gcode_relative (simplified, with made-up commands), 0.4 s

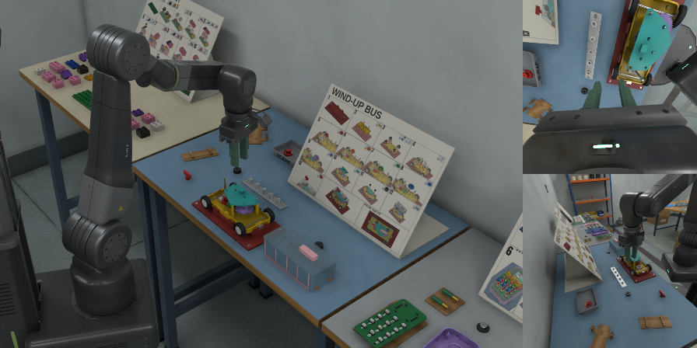R 441 238 927, 0 -1 -100, -72 -70 0, 32. Base. Camera 130 -1336 1980, 19 80 -57, 97 -23 0

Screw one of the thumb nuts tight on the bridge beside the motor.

G91 G1 X13.6 Y91.8 Z-17.3 A-0.1 B0.0 C18.8 S31.8
